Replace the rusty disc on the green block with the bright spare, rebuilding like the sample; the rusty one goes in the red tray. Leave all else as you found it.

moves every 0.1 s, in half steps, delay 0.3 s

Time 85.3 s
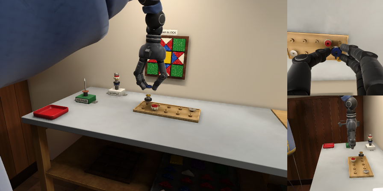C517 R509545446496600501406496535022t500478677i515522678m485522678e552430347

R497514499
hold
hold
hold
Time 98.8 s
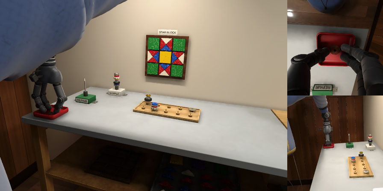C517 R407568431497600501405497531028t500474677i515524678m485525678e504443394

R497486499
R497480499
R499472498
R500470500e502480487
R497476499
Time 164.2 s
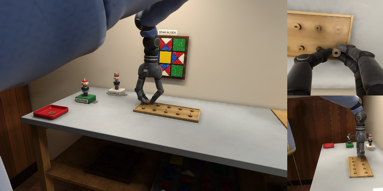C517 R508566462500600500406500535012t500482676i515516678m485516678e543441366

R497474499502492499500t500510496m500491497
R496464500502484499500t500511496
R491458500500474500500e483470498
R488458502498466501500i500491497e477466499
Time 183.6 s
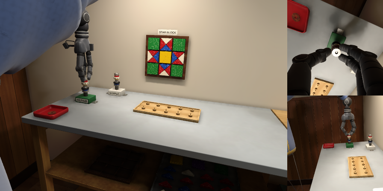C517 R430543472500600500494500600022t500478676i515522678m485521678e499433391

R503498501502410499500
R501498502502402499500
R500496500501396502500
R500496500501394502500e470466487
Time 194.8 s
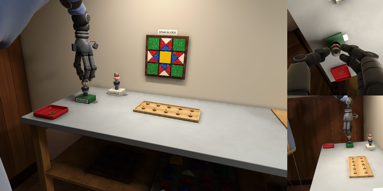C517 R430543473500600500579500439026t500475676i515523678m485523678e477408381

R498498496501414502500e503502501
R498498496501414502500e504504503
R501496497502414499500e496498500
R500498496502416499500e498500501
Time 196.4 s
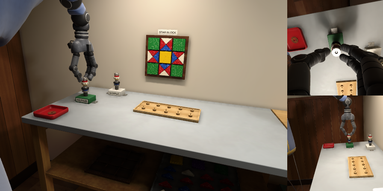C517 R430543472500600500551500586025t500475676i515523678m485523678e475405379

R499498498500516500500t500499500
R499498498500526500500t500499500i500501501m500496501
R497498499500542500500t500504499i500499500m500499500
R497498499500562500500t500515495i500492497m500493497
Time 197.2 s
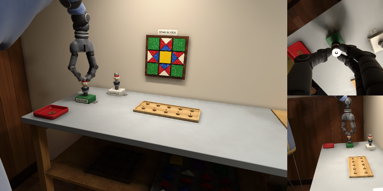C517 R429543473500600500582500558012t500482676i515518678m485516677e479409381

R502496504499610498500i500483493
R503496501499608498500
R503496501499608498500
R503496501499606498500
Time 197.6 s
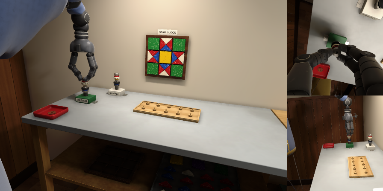C517 R429543473499600500599501483010t500483676i515517677m485515677e488417385

R503496501499606498500
R504496500499606498500
R504496498499606498500
R504496498499604498500
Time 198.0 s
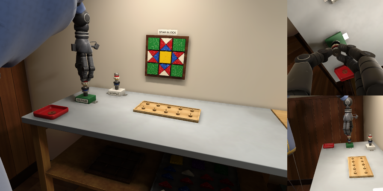C517 R429543474500600500558500418010t500483676i515517677m485515677e495427389

R503496496499602498500e519536510
R503496496499602498500
R502496495499600498500
R502496495500600500500
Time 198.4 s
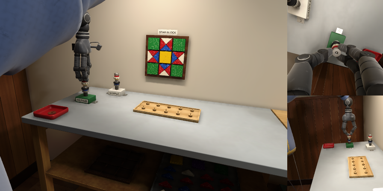C517 R430543474500600500485500401010t500483676i515517677m485515677e500436392

R502496495500600500500e514530509
R501496493499598498500e507518505
R499496494499596498500e497496499
R499496494500592500500
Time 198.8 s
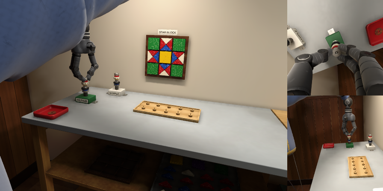C517 R431543474499600500422500437010t500484676i515517677m485515677e504443394

R499496494500588500500e505514504
R497496495498588501500e497496499
R497496495498588501500e495490498
R495496496500588500500
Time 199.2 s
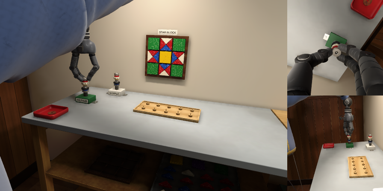C517 R431543473500600501400500502010t500484676i515517677m485515677e505445394

R495496496500590500500e498500501
R496496497500594500500e496494500
R495496498499598498500
R495496498500596500500e498500501
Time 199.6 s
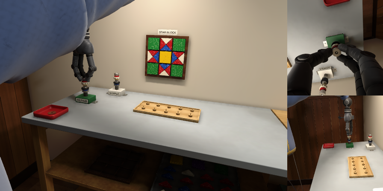C517 R431544473500600500421500562010t500484676i515517677m485515677e505445394

R495496498500592500500e496492497
R496496500500586500500e497498499
R497496499500570500500e494488497
R497496499500548500500e489472492
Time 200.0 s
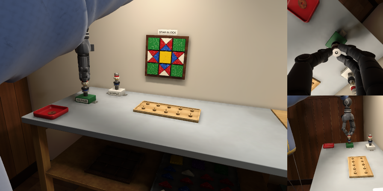C517 R430543472500600500479500598010t500484676i515517678m485515677e505444394

R498496501500526500500
hold
hold
hold
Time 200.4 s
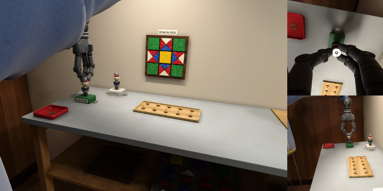C517 R430543472500600500524500597010t500484676i515517678m485515677e503441393

R498496501500496500500t500517493i500487495m500489496e494488497
R500496500500494500500t500506498i500495499m500496499e489478492
R500496500500488500500t500499500i500501500m500501500e488474491
R500496500500480500500t500498500i500502500m500502500e489476492
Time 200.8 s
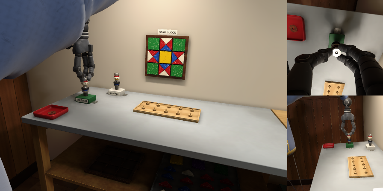C517 R430544472500600500526500597010t500484676i515517677m485515677e503440393

R499496498500466500500t500498500i500503500m500503500
R499498498502448499500t500497500i500504500m500504500
R499498498502426499500t500495499i500505499m500506500e485474490
R500498500501408502500i500503500m500507501
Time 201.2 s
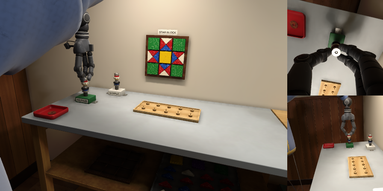C517 R430543472500600500515500599015t500480677i515519678m485517677e500435392

R500496500501404502500t500497500i500501500m500504501
R502498499500410500500m500501500
R502498499500408500500
R500498500500402500500
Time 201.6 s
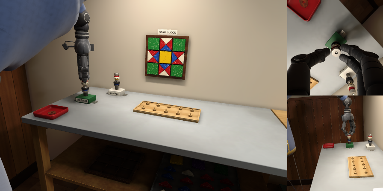C517 R430543472500600500459500591026t500475676i515524678m485524678e498429389

R501496502501396502500
R498498501501392502500e467462486
R501498502501392502500
R498498501502394499500
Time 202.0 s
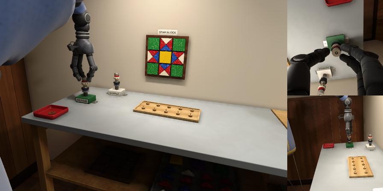C517 R430543473500600500410500543027t500475677i515523678m485524678e494423387

R498498501502394499500e458464486
R498498501501392502500
R498496501501396502500e457468487
R498496501501406502500
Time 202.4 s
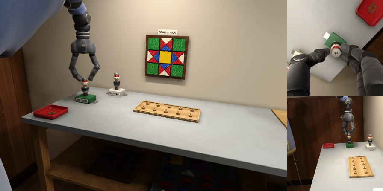C517 R430543473500600500406500467027t500475677i515523678m485524678e486415384

R497496499501410502500e485492497
R497498499501414502500e502504504
R497500499502414499500e508510507
R496498500502414499500e500504504
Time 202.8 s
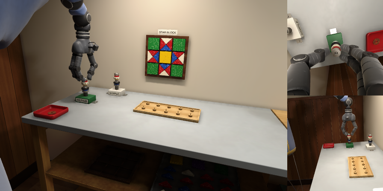C517 R430543474500600500452500412027t500475677i515523678m485524678e477408381

R495498498500414500500e499504503
R496496497500414500500e501504502
R496498497501414502500e501504502
R499498498501414502500e504504503
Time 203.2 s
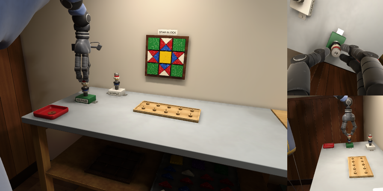C517 R430543474500600500513500401027t500475677i515523678m485524678e477408381

R498498496500414500500e502504504
R496498497500412500500e503506505
R496498497500414500500e504504503
R498498496501414502500e501502502
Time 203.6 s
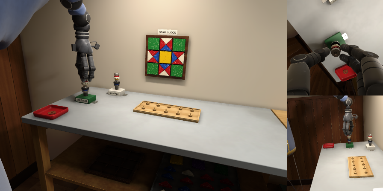C517 R430543474500600500570500428027t500475677i515523678m485524678e476408381

R500496496501414502500e505504502
R500496496502414499500e503502501
R498498496502414499500e504504503
R498498496500414500500e504504503
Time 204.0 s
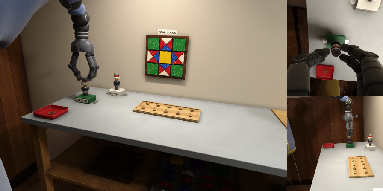C517 R429543473500600500599500483027t500475677i515523678m485524678e476408381

R500498496500414500500e501502502
R501498497500414500500e495496498
R501498497500420500500e496498500
R501498497500436500500e501502502
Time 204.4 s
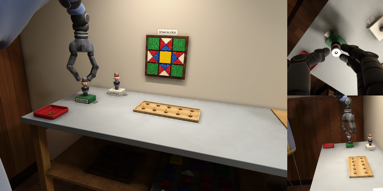C517 R429543473500600500589500545027t500475677i515523678m485524678e477408381

R499498498501456502500e506508503
R499498498500478500500
R499498498500494500500
hold
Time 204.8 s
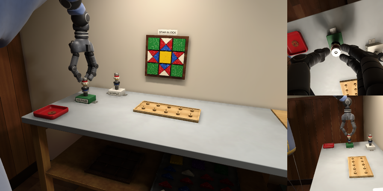C517 R430543473500600500555500584027t500475677i515523678m485524678e476407380

hold
R498498496500502500500t500505500i500496500m500496500
R496496497500506500500
R497496499500510500500t500505500i500496500m500496500
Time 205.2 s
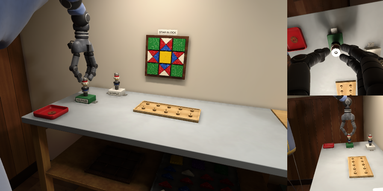C517 R430543473500600500550500587027t500475677i515523678m485524678e477407380

R500498500500514500500t500505500i500496500m500496500
R499498498500524500500t500505500i500496500m500496500
R499498498500536500500t500500499i500501500m500499500
R500498500500556500500t500504498i500498499m500498499
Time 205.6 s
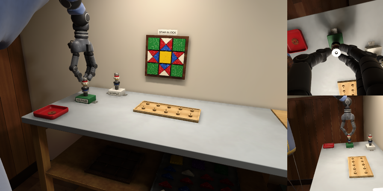C517 R429543473500600500554500584017t500480677i515519678m485520678e477407380

R498498501499576498500t500508497i500494498m500495498
R498498501499594498500t500512496i500492497m500493497
R498498501499606498500t500511496
R498498501500610500500m500493498
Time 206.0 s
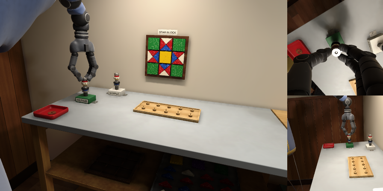C517 R429543473500600500579500562016t500481677i515518678m485519678e481410382

R501498502500610500500
R501498502499610498500i500493498
R500496500499608498500
R500498500499606498500
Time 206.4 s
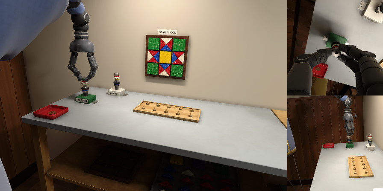C517 R429543473500600500599500490013t500482676i515518677m485518677e488418386

R502498499499606498500
R502496499499606498500
R502496499500608500500
R502498499500606500500e520536512
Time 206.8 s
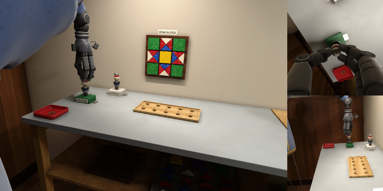C517 R429543474500600500563500422013t500482676i515517678m485517678e495428389

R503498496499602498500
R501496497499600498500
R501498497499600498500
R500496496500600500500
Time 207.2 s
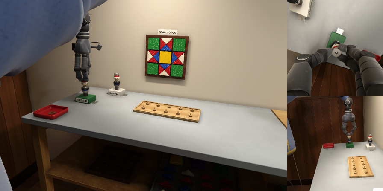C517 R430543474499600500490500400013t500482676i515517678m485517678e501436392

R500496496500596500500
R500498496498590501500e505514504
R500498496497588499500e495492498
R500496496499590498500
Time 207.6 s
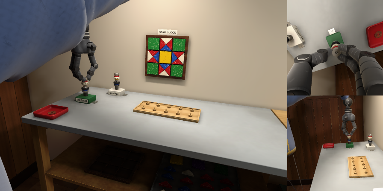C517 R431543474500600501426500432013t500482676i515517678m485517678e504443394

R498496496499590498500e505514504
R498498496500590500500e499496498
R497496495500590500500e499494498
R497496495500590500500e503504501
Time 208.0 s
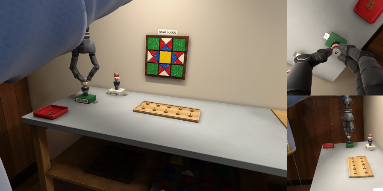C517 R431543473500600500400500491013t500482676i515517678m485518678e505444395

R498498496500590500500e499496498
R496496497500588500500
R496496497500588500500e504516507
R497498499500590500500e498500501
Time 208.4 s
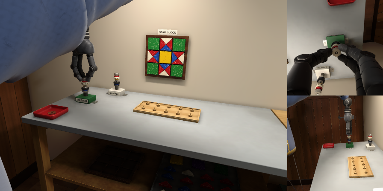C517 R431543472500600500416500554013t500482676i515517678m485518678e505444394

R497498499500592500500e496494500
R496496497500598500500
R498496501500588500500i500495498m500491496e500508504
R500498500498568501500m500488496e488478495
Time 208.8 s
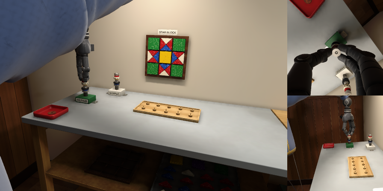C517 R430543472500600500466500594013t500482676i515516678m485518678e505444394

R500496500500542500500e486468491
Ri500497499m500491497
R502498499500504500500
hold
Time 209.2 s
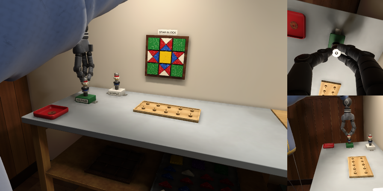C517 R429543472500600500522500598011t500483676i515515677m485518678e504443394

hold
Rt500504499i500498500m500496499
Rt500499500i500500499m500501500e494488497
Rt500498500i500502500m500502500
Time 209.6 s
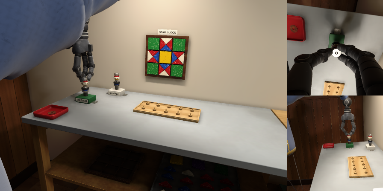C517 R429543472500600500525500597011t500483676i515515677m485518678e503441394

Rt500498500i500503500m500503500
Rt500497500i500504500m500504500
Rt500491500i500510500m500508500
Rt500489500i500515500m500509500
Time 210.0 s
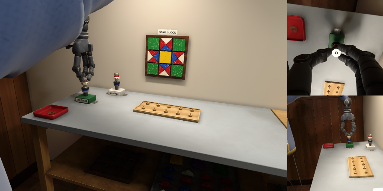C517 R429543472500600500526500597015t500480676i515516677m485520678e502439393

Ri500512501
Ri500505501
hold
Re496492497
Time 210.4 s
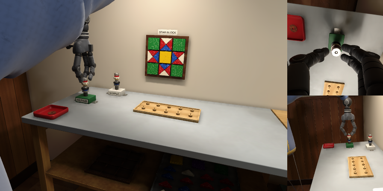C517 R430543472500600500526500597035t500471677i515528677m485528678e502439393

hold
R497496499e491484496
R497494499e487478493
R499490498e486474491
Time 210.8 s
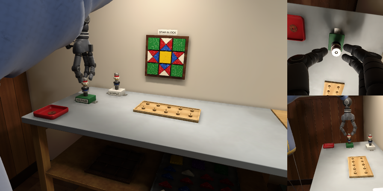C517 R430543472500600500526500597040t500469677i515531678m485530678e502438393

R499488498e489478492
R499482498e492480493
R499474498
R498462496
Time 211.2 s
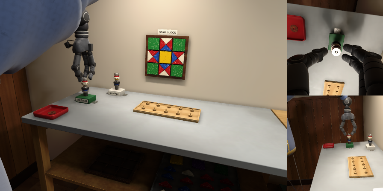C517 R430542472500600500525500597040t500468677i515531678m485530678e500433391

R498450496
R498438488
R494434476e496462475
R491438462e502458470
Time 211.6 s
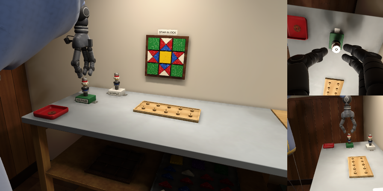C517 R430536472500600500525500597040t500468677i515531678m485530678e498429389

R488444448e501444459
R489458442e502446458
R488468443e509464466
R491476457
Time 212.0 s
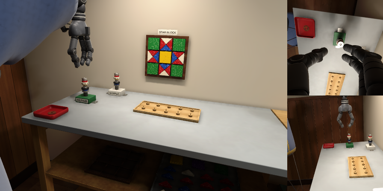C517 R428523466500600500526500597040t500468676i515531678m485530678e498420383

R493478474
R496484488
hold
hold
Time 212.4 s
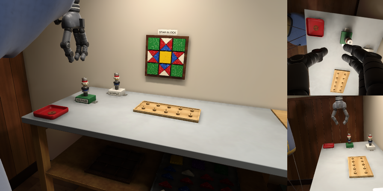C517 R427517456500600501525499597040t500468676i515531678m485530678e500411375

hold
hold
hold
hold
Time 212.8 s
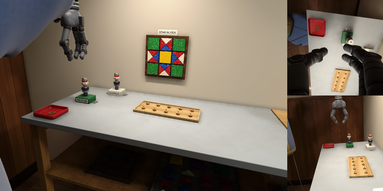C517 R426516455500600500525500597040t500468676i515531678m485530678e500411374

hold
hold
hold
hold
